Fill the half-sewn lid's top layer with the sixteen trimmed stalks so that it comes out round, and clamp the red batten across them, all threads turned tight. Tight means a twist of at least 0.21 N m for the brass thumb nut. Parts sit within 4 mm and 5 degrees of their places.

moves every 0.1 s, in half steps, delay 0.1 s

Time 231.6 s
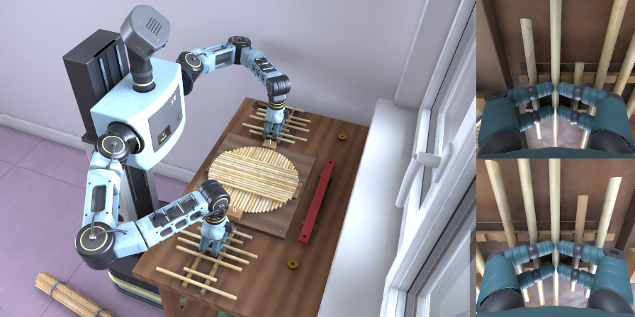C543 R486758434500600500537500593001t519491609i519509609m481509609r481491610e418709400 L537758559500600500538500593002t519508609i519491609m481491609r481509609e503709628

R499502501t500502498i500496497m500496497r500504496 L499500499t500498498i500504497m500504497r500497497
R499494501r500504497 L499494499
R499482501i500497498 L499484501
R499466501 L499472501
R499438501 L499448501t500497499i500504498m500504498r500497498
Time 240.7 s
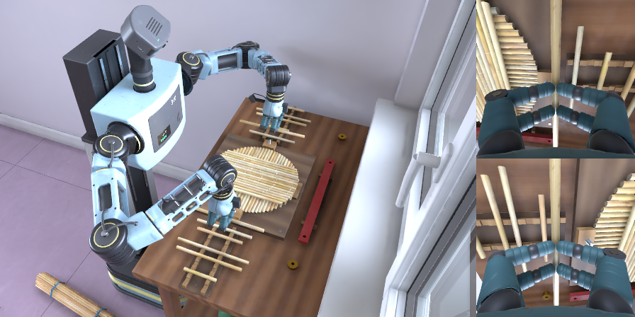C543 R493741447503600509538490592000t519492609i519509609m481509609r481492608e428706401 L531741542496599491537510592001t519508608i519491608m481492608r481509608e511708618

R560502640512500495500 L460512393487500504500
R557508637512498495500 L463524403490500504500
R548526616 L471536426491500502500
R537544591507500496500 L480542451494500503500
R523552558 L486540472
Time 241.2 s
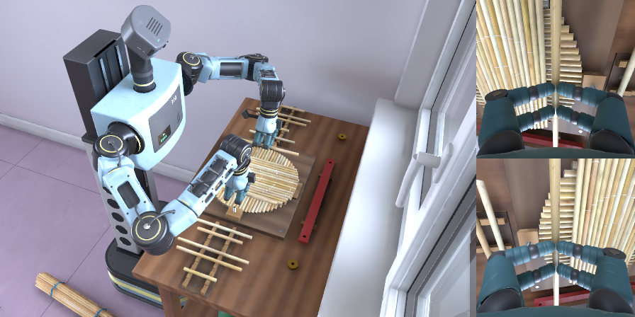C543 R504743472505599515537484592000t519492609i519509609m481509609r481492608e449710411 L525744523494599485537516591001t519508608i519491608m481492608r481509608e518713604

R511548533e512516513 L492534485
R504532516e501510504 L495522494
R500518506 L497512497
hold
hold
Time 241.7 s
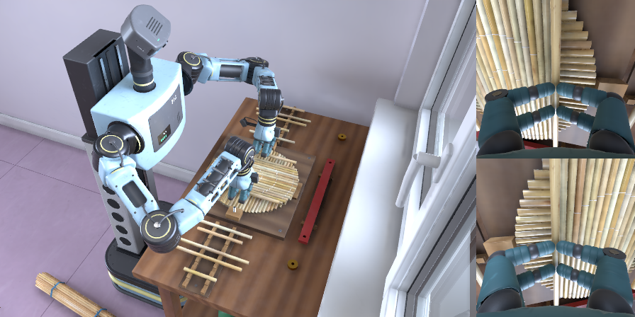C543 R507750478506598517537482591000t519492609i519509609m481509609r481492608e453713414 L524750520493598483537518591001t519508608i519491608m481492608r481509608e518716602

hold
hold
R499508501 L497508500
R500516503 L497518497
R500520506 L497522497
R500518506 L497520497
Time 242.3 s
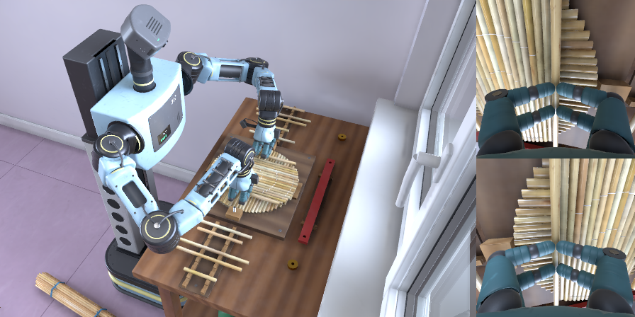C543 R507751478507598517537482591000t519492609i519509609m481509609r481492608e453714414 L524751520493598483537518591001t519508608i519491608m481492608r481509608e518717603

R500514503
Rt500504497i500494495m500494496r500505496 L497508500t500496498i500506496m500506497r500495496
Rt500501499i500498499m500498499r500502499 Lt500499499i500502499m500502499r500498499
Rt500499500i500501500m500501500r500499500 Lt500501500i500499500m500499500r500501500
Rt500496500i500504500m500504500r500496500 Lt500503500i500497500m500497500r500503500
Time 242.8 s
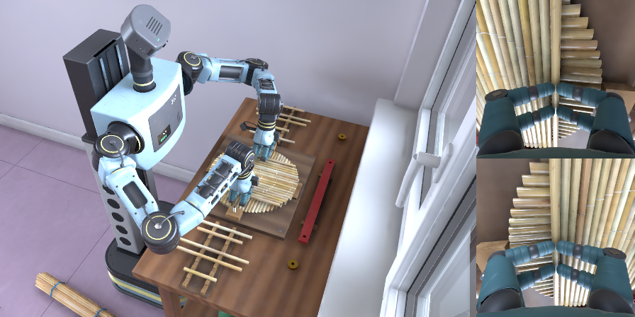C543 R507754479507598517537482591001t519492609i519509609m481509609r481492609e453715414 L523754520493598483537518591001t519508608i519491609m481492609r481509608e518718603

Lt500503500
Rm500503500 Lt500503500i500497500m500497500
R497498500 L499496501
R497494500 L499492501
R497488500 L500486503r500501500
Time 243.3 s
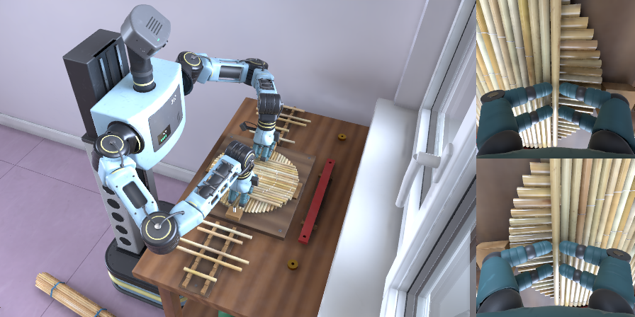C543 R507754478507598517537482591008t519488609i519512609m481512609r481488609e452715414 L523754520493598483537518591008t519512608i519488609m481488609r481511608e518718603

R497480497 L500472503t500500501r500501501
R496468496 L501458510
R494450487 L509440527501500499500
R487436477497500500500 L516430550503500497500
R475440449496500501500 L529440582506500497500
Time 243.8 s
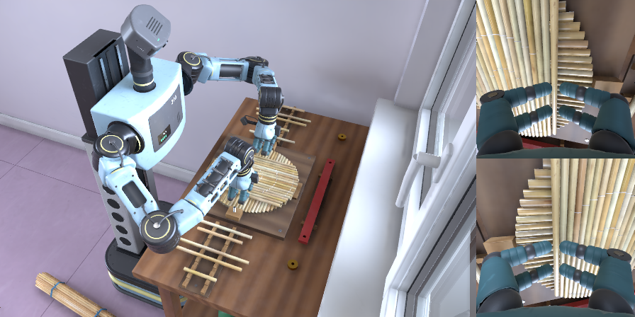C543 R506748477507598517537482591008t519488609i519512609m481512609r481488609e453714414 L524747522494598483537518591008t519512609i519488609m481488609r481512609e518716603

R463452423493500504500 L537460609509500498500
R452470400490500504500 L544482628510500496500
R446484387488500505500 L547494638512500495500
R443492381488500505500 L549498640512500495500
R442496380487500506500 L549498642513500496500
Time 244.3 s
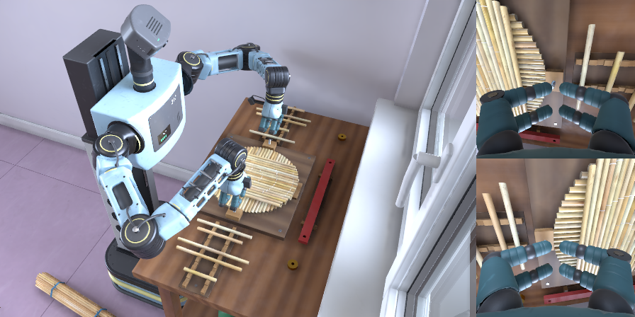C543 R499741462505599512537487592008t519488609i519512609m481512609r481488609e444709407 L532741543496599488537513592008t519512609i519488609m481488609r481512609e512710617

R442498380487500506500 L549498642513500496500
R442500380487500506500 L550498644513500496500
R443504381487500506500 L550500644513500496500
R446510387487500506500 L549504640512500495500
R455522409 L541518619512500495500
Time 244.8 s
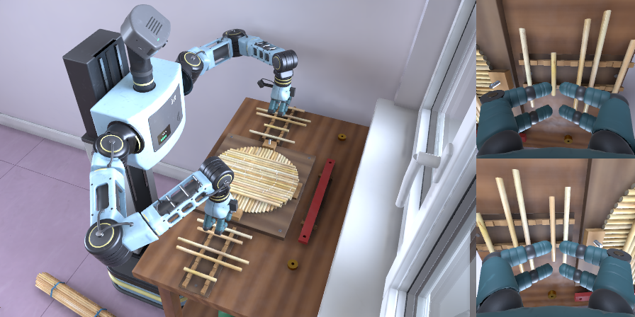C543 R489741439502600505538495593008t519488609i519512609m481512609r481488609e425706401 L542741570498600495537505593008t519512609i519488609m481488609r481512609e499703631

R466536433493500504500 L532534595
R479540459494500503500 L521542562507500496500
R488538478 L511542536
hold
L500516506
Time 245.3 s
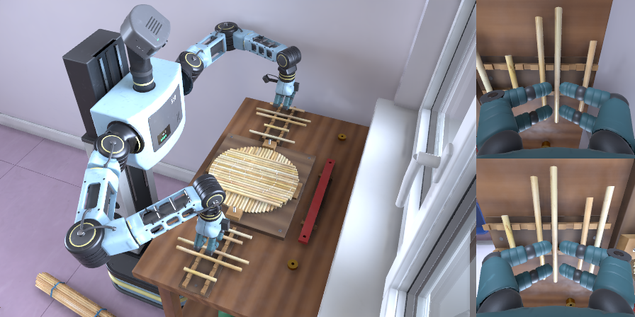C543 R484747428500600500538500593008t519488609i519512609m481512609r481488609e414705399 L547747585500600499538501593008t519512609i519488609m481488609r481512609e491699637

R497504500
hold
hold
R499500501
R499504501 L499502501
R499522501 L499520501
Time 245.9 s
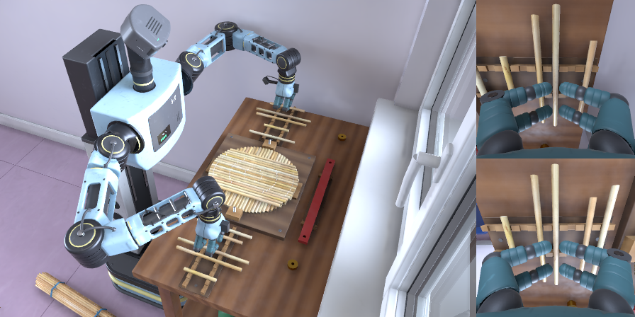C543 R484748428500600500538500593008t519488609i519512609m481512609r481488609e414705399 L547748585501600500538500593008t519512609i519488609m481488609r481512609e491699637

R499542501 L499542501
R499552501 L497552500
R497550500 L497550500
R497540500 L497538500500500500500
R497528500t500505500i500495500m500495500r500505500 L497526500t500495500i500505501m500504501r500495500
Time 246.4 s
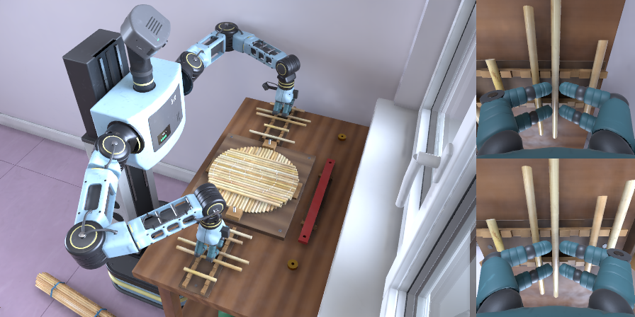C543 R484756428500600500538500593008t519488609i519512609m481512609r481488609e413707400 L547756585500600500537500593008t519512609i519488609m481488609r481512609e491699637

R497518500 L497518500
R500510500t500505500 L500510500t500495500m500505501r500495500
Rt500501500i500499500m500500501r500500501e501494499 Lt500500499i500500499m500501500
Rt500502498i500497498m500497498r500502498 Lt500498498i500503497m500503497r500497497
R500502500i500496497m500496497r500503497 L500502500t500497497i500505496m500504496r500496496
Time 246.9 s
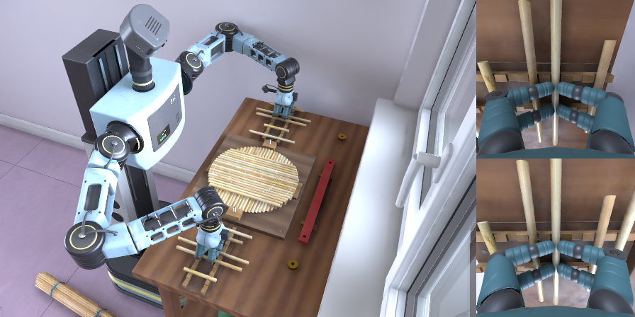C543 R484758428500600500538500593001t519492609i519509609m481509609r481491609e413708400 L547758585500600500537500593002t519509609i519491609m481491610r481509610e491700637

R500496500 L500494500t500497498i500504497m500504497r500497497
R499488499m500497498r500503498 L500484500i500504498
R497480500 L499470501
R497464500 L497448500i500505498r500496498
R497448503t500503498i500496497m500496497r500504497 L494428497t500497498i500506497m500505497r500495497
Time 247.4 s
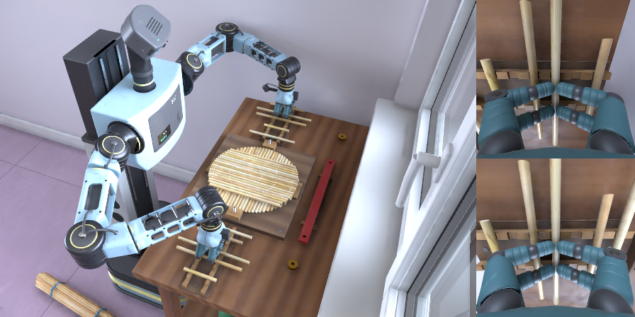C543 R484757428500600500538500593001t519492608i519509608m481509608r481492608e413707399 L548756585500600500537500593001t519508608i519491609m481491608r481508608e491700637

R501424507 L488414475499500501500
R506412519501500499500t500504498i500494497m500494497r500505497 L480414448497500503500t500496497i500507495m500506495r500494496
R520422546506500497500 L467434416493500504500e544514474
R533446575509498498500t500504497i500493495m500493495r500506496 L457462390491500505500t500495496i500508494m500508494r500493495
R544470598510500496500t500505496i500492494r500507495 L451484375490500504500
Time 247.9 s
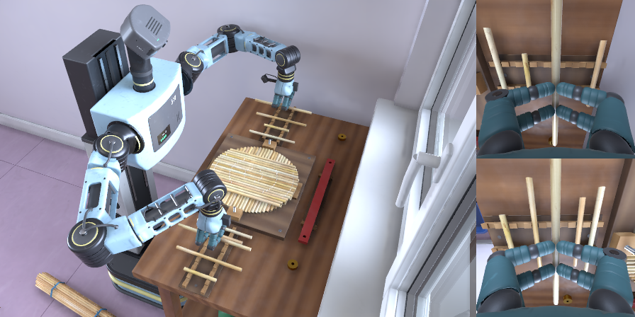C543 R486743432501600501538499593001t519492609i519509609m481508609r481492608e416704399 L544742577499600498537502593001t519508609i519491609m481491609r481508608e494700635

R549486610512500495500 L450494367490500504500
R551494616514500495500 L450498365488500505500
R550498617514500495500 L448498363488502505500
R551500618514500495500e595514536 L447500364488500505500
R551502616513500494500e590512540 L447500364487500504500
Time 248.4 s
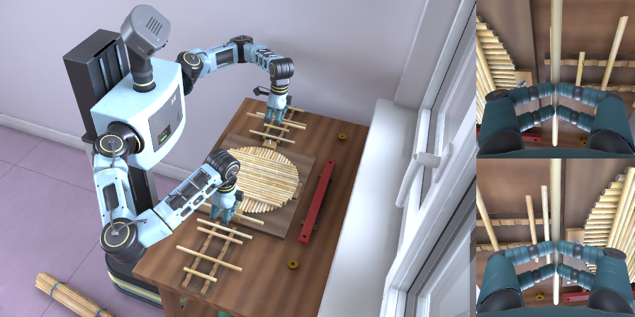C543 R495741452503600508537491592001t519492609i519509609m481509609r481492608e433708403 L536741552497600492537509592001t519508609i519491609m481491609r481508608e506706625

R550508614513500494500e584512542 L447504364486500505500
R546520607512500495500 L448510369486500505500
R536534584509500495500 L457528390
R523544558 L468544418
R511544533 L478550449496500501500e508522471
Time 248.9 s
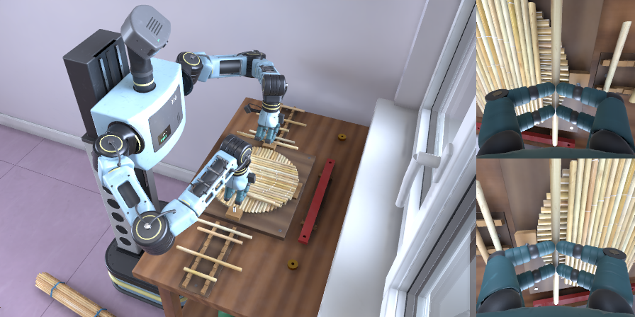C543 R504744472506599515537484591001t519492609i519509609m481509609r481492608e449710411 L527743528494599485537516591001t519508609i519491609m481491609r481508608e516713608

R505538517503500497500 L486544472
R502524509 L492530488
hold
R499506501
hold
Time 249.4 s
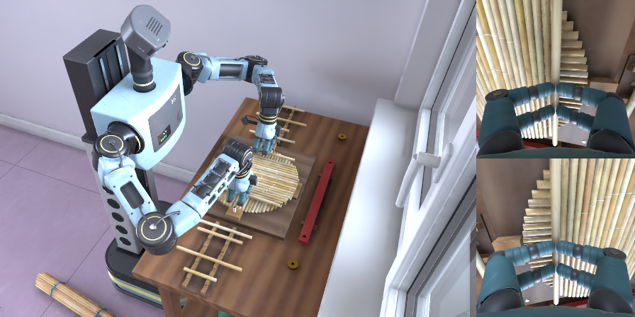C543 R506750476507598517537482591001t519492609i519509609m481509609r481492608e451713412 L525750523494598484537517591001t519508609i519491609m481491609r481508608e517716605

hold
hold
R499508501 L497508497
R500518503m500492494 L496518496
R500522503 L496522496
R500520503 L497520497
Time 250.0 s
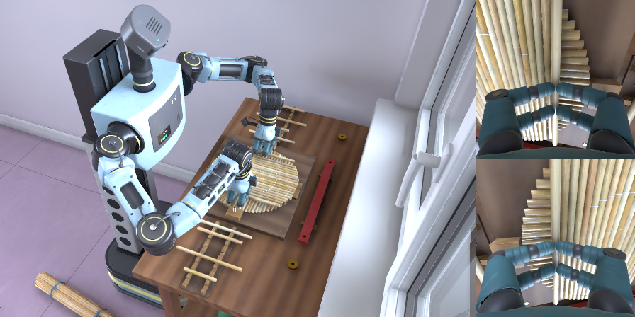C543 R506751476507598516537482591001t519492609i519509609m481508609r481492608e451714412 L524751522493598484537518591001t519508609i519491609m481491609r481508608e517716605

R500512503
R500508503t500504497i500494495m500494495r500505496 L497508500t500496498i500507495m500506495r500494496
R499502501t500501499i500498499m500498499r500502499 Lt500499500i500502499m500502499r500498499
Rt500499500i500501500m500501500r500499500 Lt500501500i500499500m500499500r500501500
Rt500497500i500504500m500504500r500497500 Lt500504500i500496500m500496500r500503500
